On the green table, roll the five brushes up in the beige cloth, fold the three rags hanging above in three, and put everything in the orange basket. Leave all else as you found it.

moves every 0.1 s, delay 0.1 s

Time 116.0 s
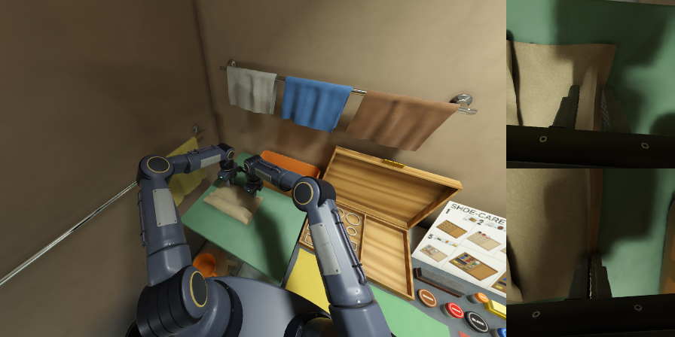C545 R499685380500600501550500587002e540598319 L467683399501600501550499587031e423597338 E515545

L499477491500500500510
L498484488e492491493
L498490483500500500510e490492492
L498494477e489490490
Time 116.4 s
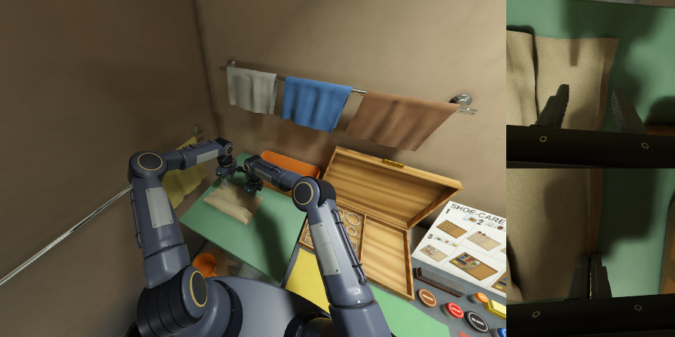C545 R499685380500600501550500587002e540598319 L466674396501600501550499587049e421591335 E515545

L499494472500500500510e489487488
L499495470e489486487
L498496470500500500510e489487487
L498498472
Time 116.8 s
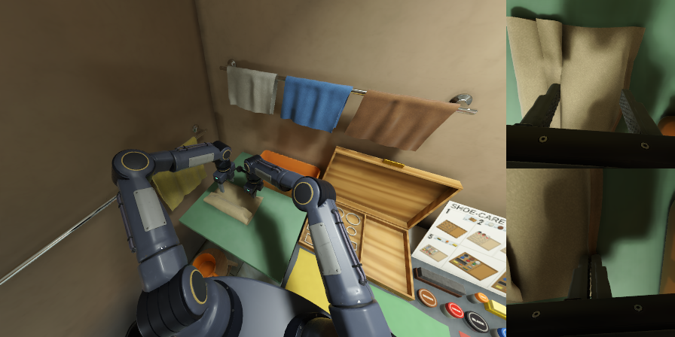C545 R499685380500600501550500587002e540598319 L465672385501600501550499587069e416585330 E515545

L498499474500500500504
L498501477
L498504478500500500503
L498507479
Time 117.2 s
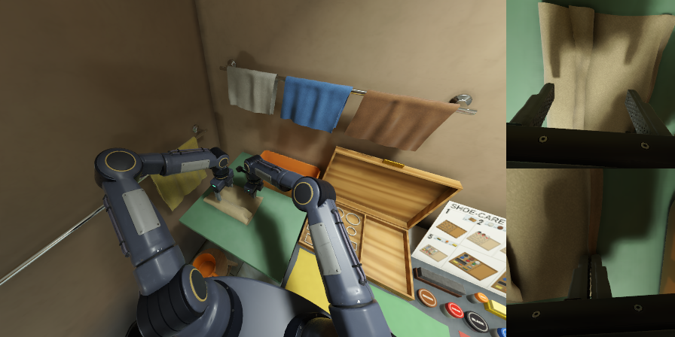C545 R499685380500600501550500587002e540598319 L464672375501600501550499587083e412580325 E515545

L498509481499500500503
L498510485
L499511491
L500513495
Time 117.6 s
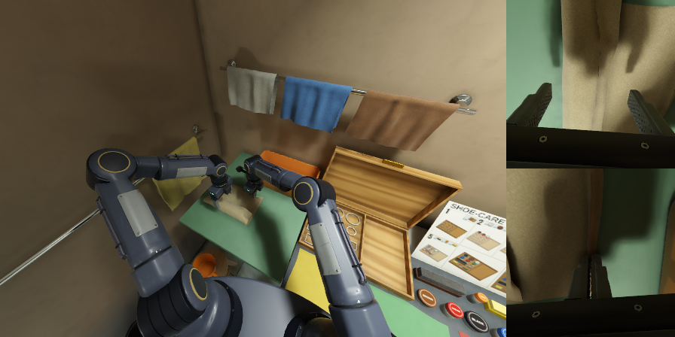C545 R499685381500600501550500587002e540598319 L463676367501600501550499587089e411579323 E515545

L501513498
L501514499e499512507
L501514500e499512507
L500511500e500509505
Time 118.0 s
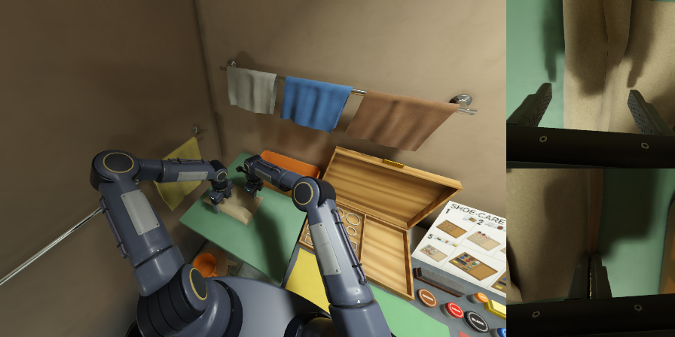C545 R499686381500600501550500587002e540598319 L463682366501600500550499587089e410582325 E515545

L501506499e501505503
Le500503502
hold
hold
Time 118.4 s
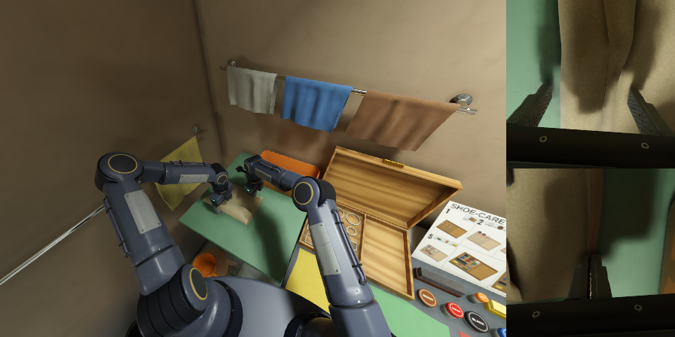C545 R499685380500600501550500587002e540598319 L463685367501600500550499587089e410584326 E515545

L500499499500500500497
L500499498
hold
hold
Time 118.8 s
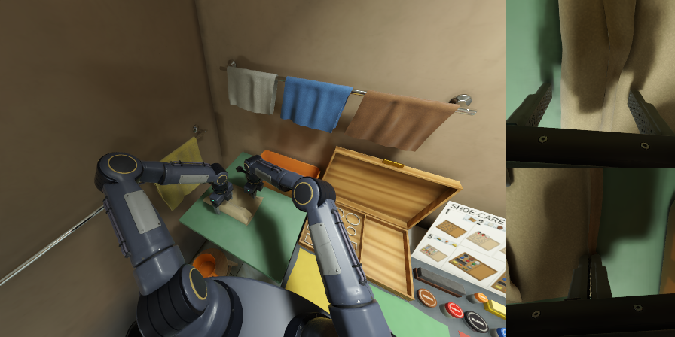C545 R499686380500600501550500587002e540598319 L463686366501600500550499587089e410584326 E515545

hold
L500499499501500500497
hold
L500499498500500500497
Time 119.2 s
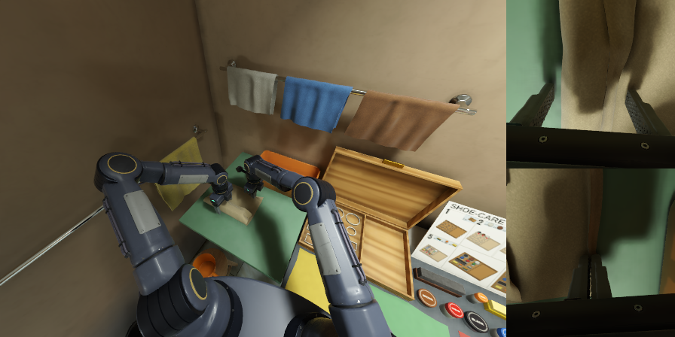C545 R499686380500600501550500587002e540598319 L463686366501600501550499587083e410584326 E515545

L500499496
L499499495500500500497
L498499495
L498499496500500501497
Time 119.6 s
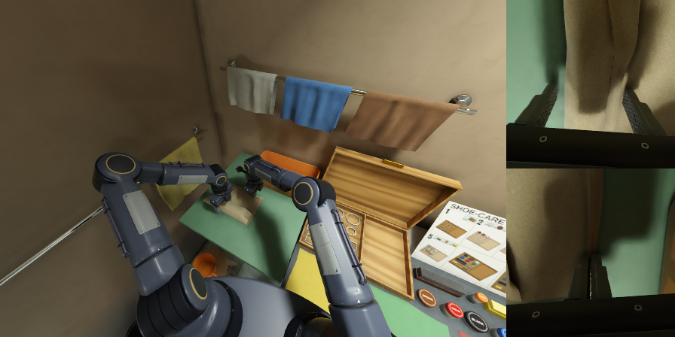C545 R499686380500600501550500587002e540598319 L462686365501600501550499587077e410584325 E515545

L499499496
L499499495500500500497
L499499495
L499499496500500500497
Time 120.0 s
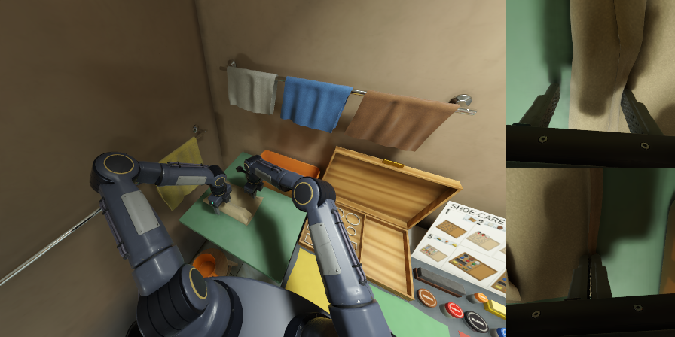C545 R499686380500600501550500587002e540598319 L461686364500600501550499587071e409583324 E515545

L500499497
L500500498500500500497
hold
L500499499500500500497
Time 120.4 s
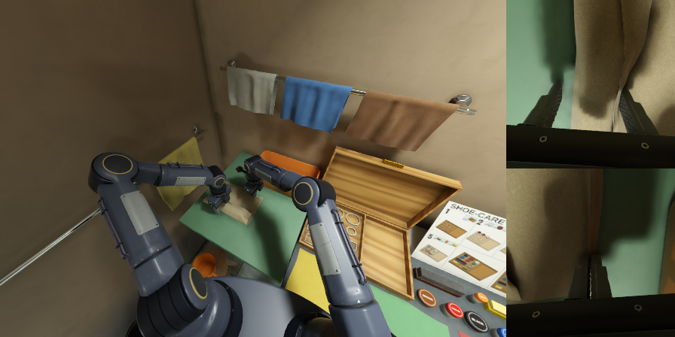C545 R499686381500600501550500587002e540598319 L461686363500600501550499587065e409583324 E515545

hold
L500499498500500500497
hold
L501499498501500500497
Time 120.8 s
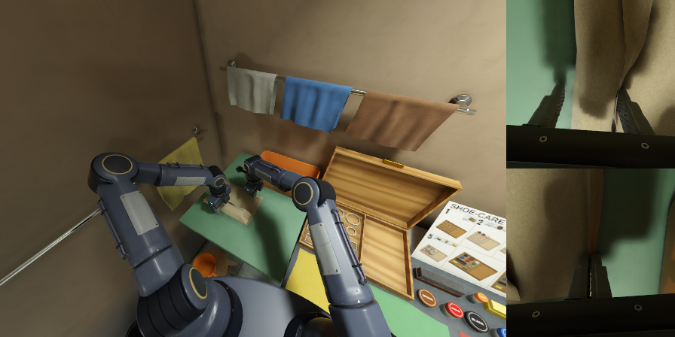C545 R499686381500600501550500587002e540598319 L461686363501600500550499587059e409583324 E515545

hold
L500499499500500500497
hold
L501499499500500500497
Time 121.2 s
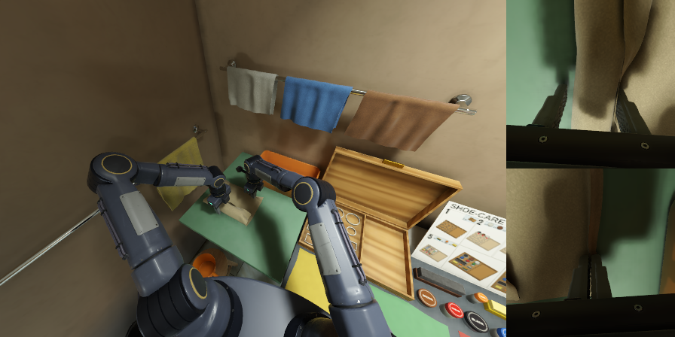C545 R499686381500600501550500587002e540598319 L461686363501600501550499587053e409582324 E515545

L501499499
L501499499500500500497
hold
hold
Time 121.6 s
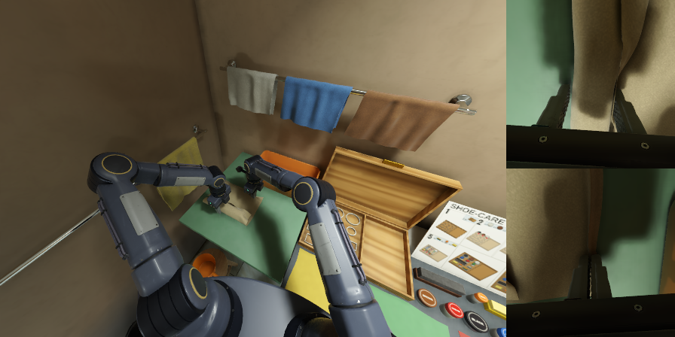C545 R499686381500600501550500587002e540598319 L461686363501600501550499587047e409582324 E515545

L500499499500500500497
hold
L501499499500500500497
hold
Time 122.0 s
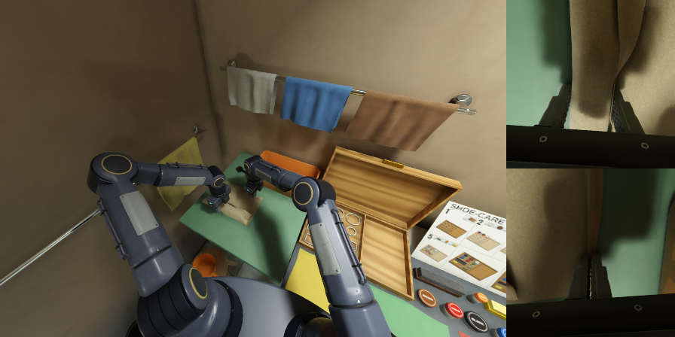C545 R499686381500600501550500587002e540598319 L461686363501600501550499587042e409582324 E515545

L501499498500500501497
hold
hold
L500500499
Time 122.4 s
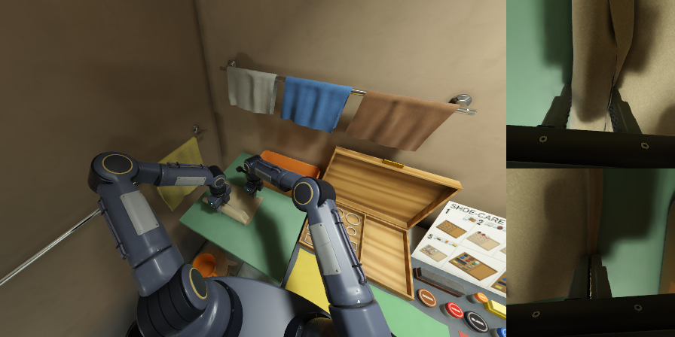C545 R499686381500600501550500587002e540598319 L461685363500600501550499587040e409582324 E515545

hold
hold
L500500499500500500509
hold
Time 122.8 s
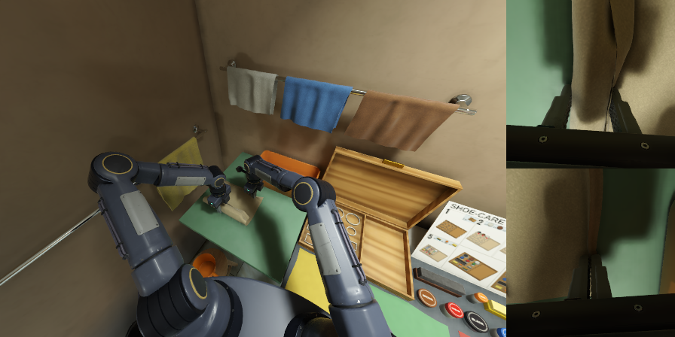C545 R499686381500600501550500587002e540598319 L461685363500600501550499587040e409582324 E515545

hold
L501499498
hold
L501493499
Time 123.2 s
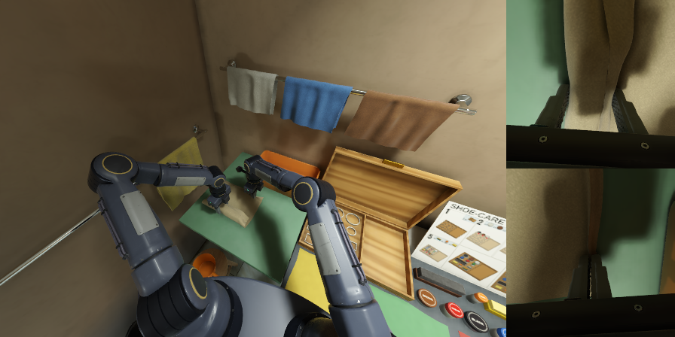C545 R499686381500600501550500587002e540598319 L461686363500600500550499587049e409582324 E515545

L501487499
L500480499
L500475499
L501475500e498490491
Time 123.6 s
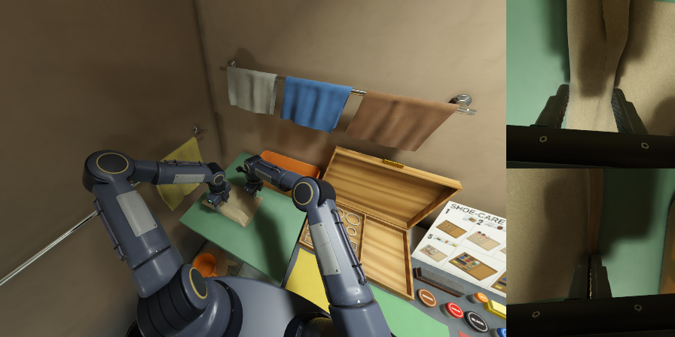C545 R499686380500600501550500587002e540598319 L461680363500600501550499587049e409579322 E515545

L501479500500500500497
L501486507
L502491516
L504495528500500500497
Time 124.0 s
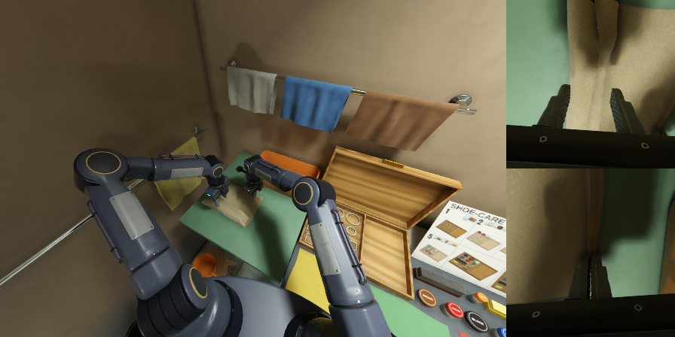C545 R499685381500600501550500587002e540598319 L461672365500600501550499587046e409576319 E515545

L506496537
L507496539500500500497
L507497536
L506499531501500500497e512518518
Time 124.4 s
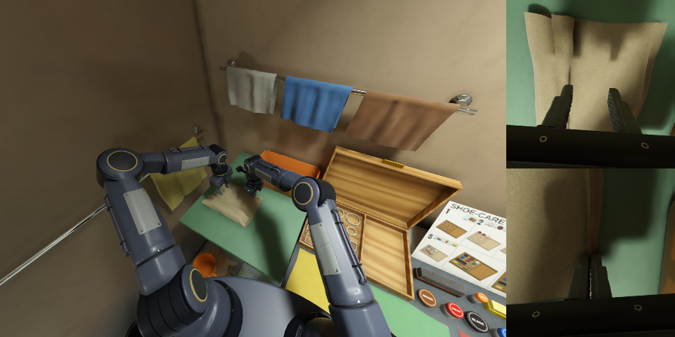C545 R499686380500600501550500587002e540598319 L463671381501600500550500587040e413581326 E515545

L506501526e511518516
L505504521501500500497
L506507520
L505509519501500500497
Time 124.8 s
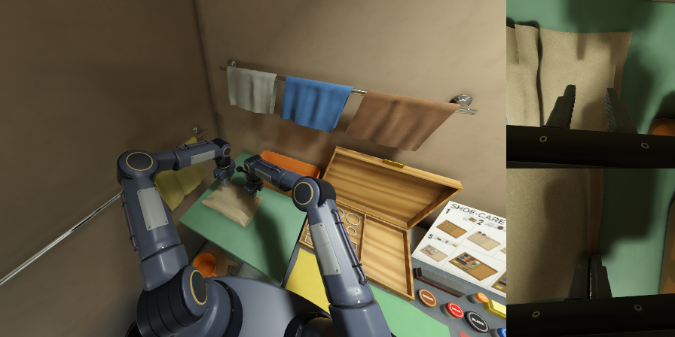C545 R499685380500600501550499587002e540598319 L465672392501600500550499587034e418587332 E515545

L506511518
L505514516500500501497
L505514513
L504509507
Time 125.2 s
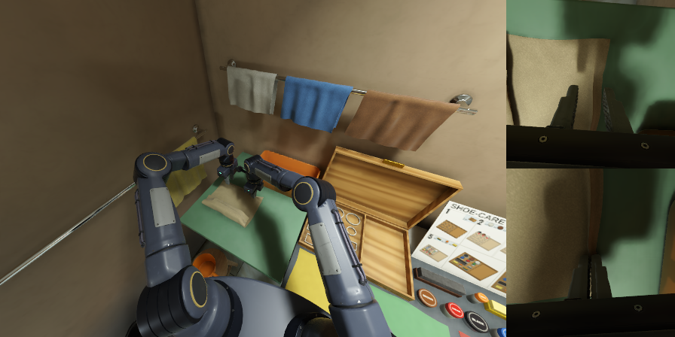C545 R499685380500600501550499587002e540598319 L467678400500600500550500587028e423594338 E515545

hold
hold
hold
R501499499500500500525 L500499499501500500497
L500499499501500500497
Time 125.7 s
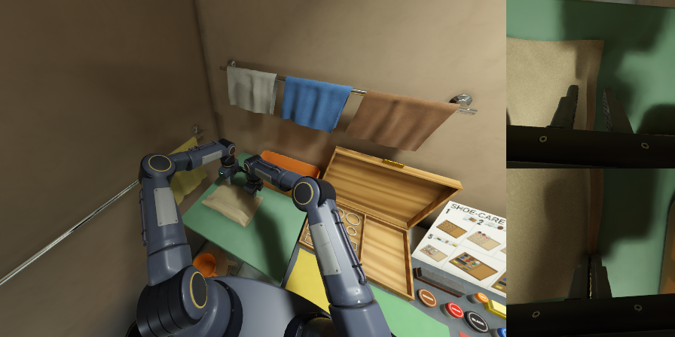C545 R499685380500600501550500587002e540598319 L468679401500600500550500587028e425596339 E515545

hold
hold
hold
hold
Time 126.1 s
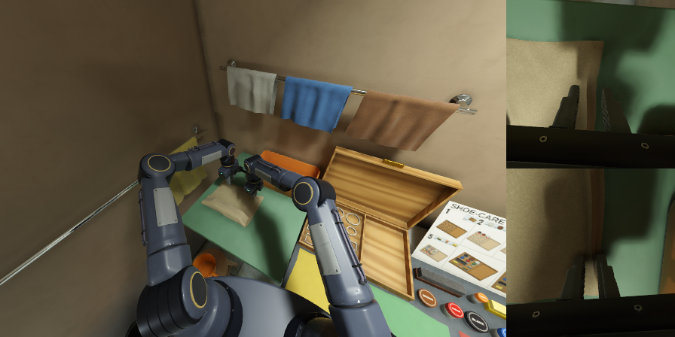C545 R499685380500600501550500587020e540598319 L468679401500600501550499587025e425596339 E515545

hold
R502495498 L498500500
R503490498 L495500501
R506487497 L491501502
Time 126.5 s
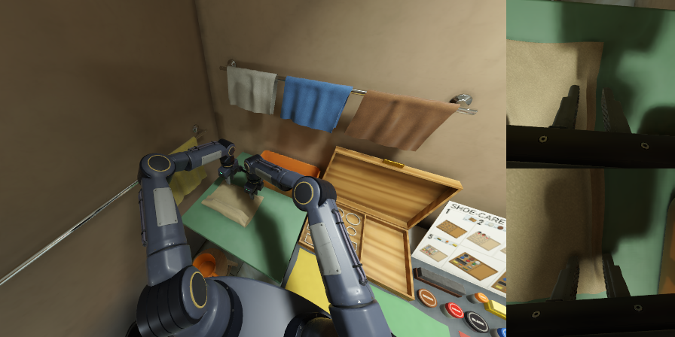C545 R500684380500600501550499587027e540597319 L467680401500600501550499587025e425596339 E515545

R508489496 L488502503
R510492495 L488503504
R511499493 L489503504
R515503492e516497501 L488504504
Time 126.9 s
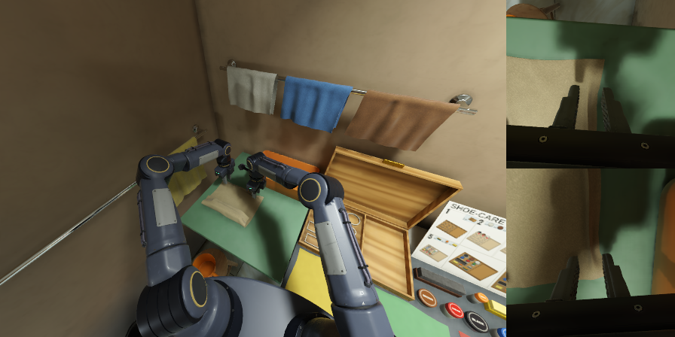C545 R503681379500600501550500587027e543593318 L462681403500600501550499587025e423597339 E515545

R517507492e517499501 L489505503
R512505494 L493504502
L498501500500500500500
L500499499
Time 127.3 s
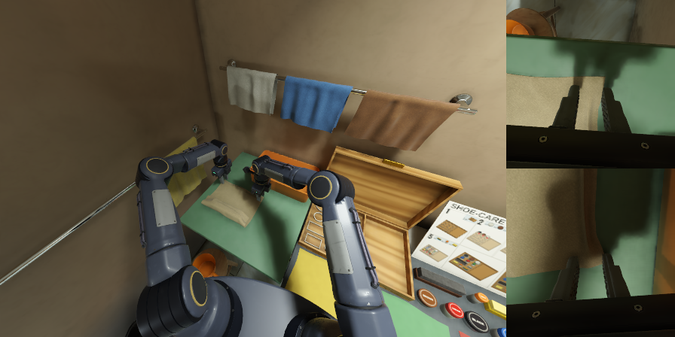C545 R508683377500600501550500587027e549591318 L458683405500600501550499587025e422599339 E515545

hold
hold
R500503499 L500503499
R499507498 L499507500
R499507498 L499507500
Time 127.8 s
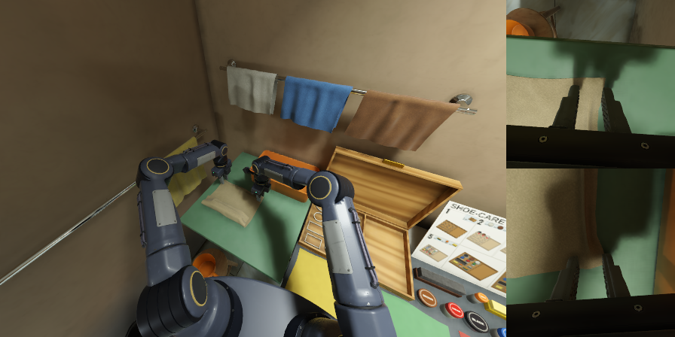C545 R508684377500600501550500587027e549591318 L458684405500600501550499587025e422599339 E515545

R499505499 L500504499
R500503499 L501502498
R501502499 L501502498
R501502499
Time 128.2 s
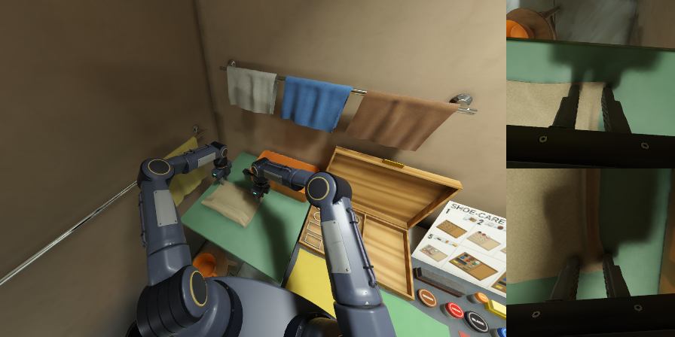C545 R507686377500600501550500587027e548593318 L458686405500600501550499587025e422601339 E515545

L500501499
hold
R501502499500500500496 L501501499500500500496
hold
R501502499500500500496
hold
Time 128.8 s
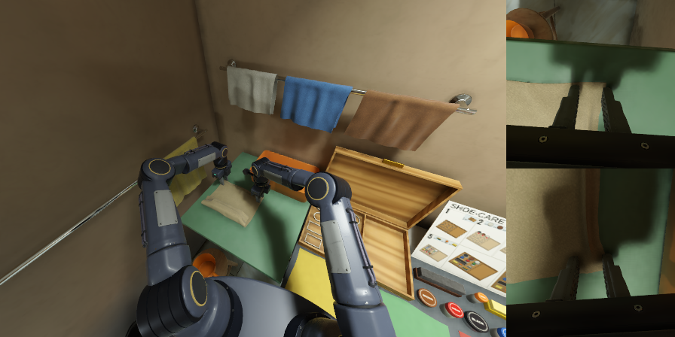C545 R507686377500600500550500587027e548593319 L458686405500600501550499587025e423601340 E515545

R501502498500500500496 L501501499500500500496
hold
R501502499500500500496 L501501499500500500497
hold
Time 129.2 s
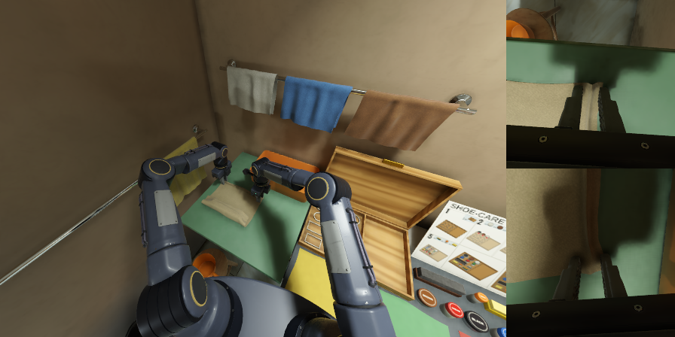C545 R507686377500600500550500587023e548593319 L458686405500600501550500587018e423601340 E515545

R501502499500500500496
hold
R501502498500500500496 L501501499500500499496
hold
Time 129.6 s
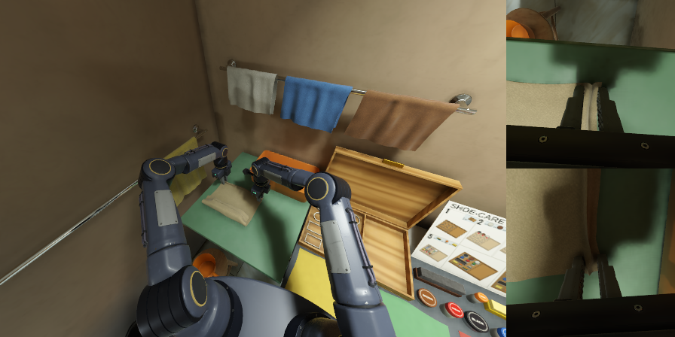C545 R507686377500600500550500587015e548593319 L458686405500600501550500587015e423601340 E515545

R501502498500500500497 L501501499500500500497
hold
R501502498500500500497 L501501498501501500497
hold
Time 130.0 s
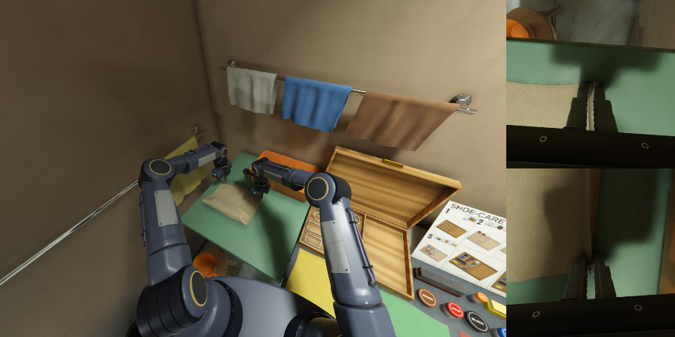C545 R507686377500600500550500587008e548593319 L458686405500600500550500587007e423601340 E515545

L500501498500500500500
hold
L501501499500500500497
hold
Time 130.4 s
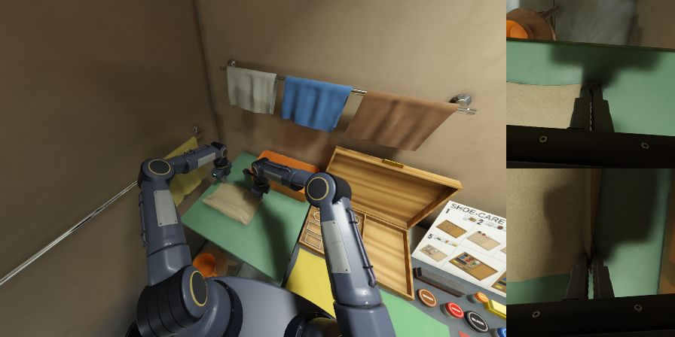C545 R507686377500600500550500587005e548593319 L458686405500600501550499587002e422601339 E515545

hold
R500495496 L499494497500500500505e497501499
R498488494 L498486495
R497482493501500500497 L497481493
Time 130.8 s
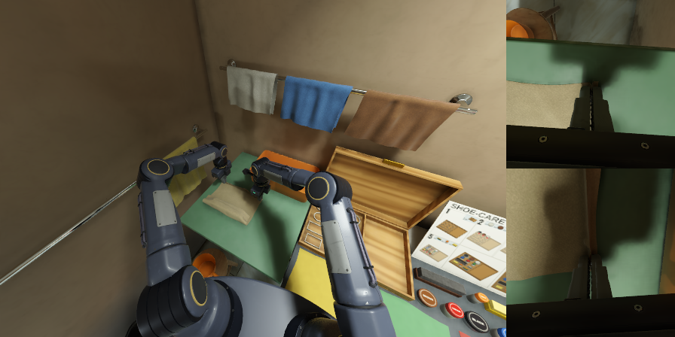C545 R507685376500600500550500587002e548593318 L458685405500600501550499587001e422601339 E515545

R497481491 L497481492
R497482491 L496483490
R495483489500500500505 L495482489
R494481486501500500500 L494480486501500499500
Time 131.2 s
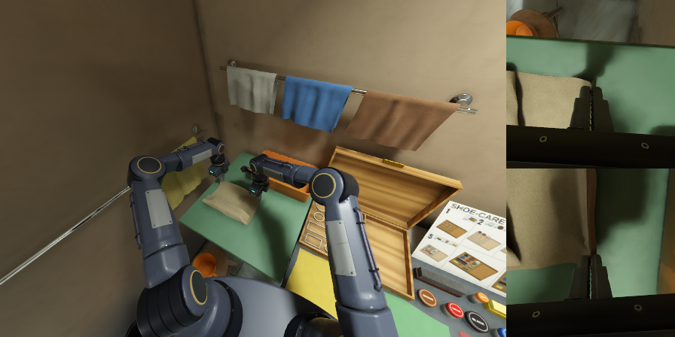C545 R505677373500600501550499587002e549586316 L456677402500600501550499586001e419596336 E515545

R492478483503500499500 L492479484503500498500
R490478481504500498500 L490479481504500498500
R489481479504500497500 L489480479504500498500
R489485478504500497500 L488484478505500497500e478483475
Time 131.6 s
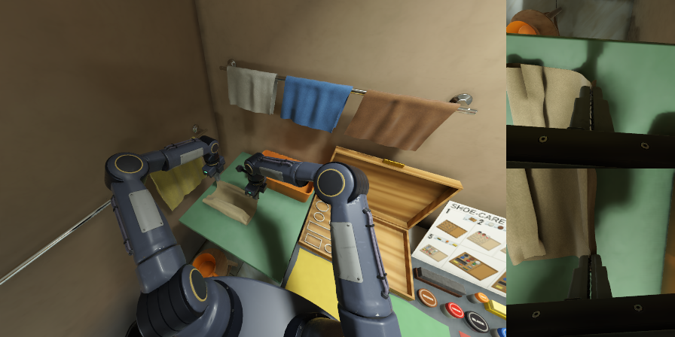C545 R501669366502600505550494586002e548577311 L452669395503600506550494586001e413587329 E515545

R489488478505500497500 L488487478506500496500
R488490477506500496500 L487491477506500496500
R488493477506500496500 L488494477506500496500
R488497476507500496500 L488498476507500496500
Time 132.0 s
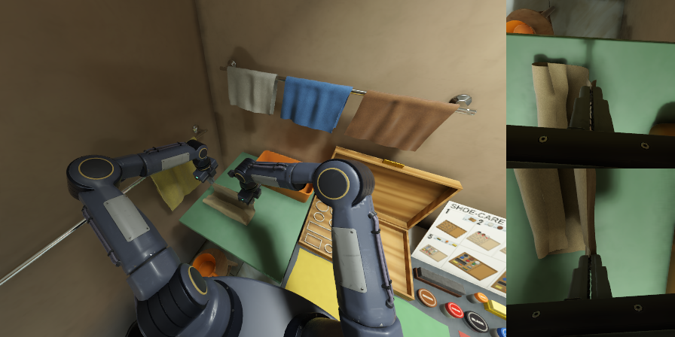C545 R496665357507599513549485586002e544568305 L447665386508599514549484585001e404579317 E515545

R489501476508500496500 L488501477508500496500
R489504478509500495500 L489503478508500495500
R490505481508500495500 L490505480508500495500
R491507483507500496500 L491506483507500496500
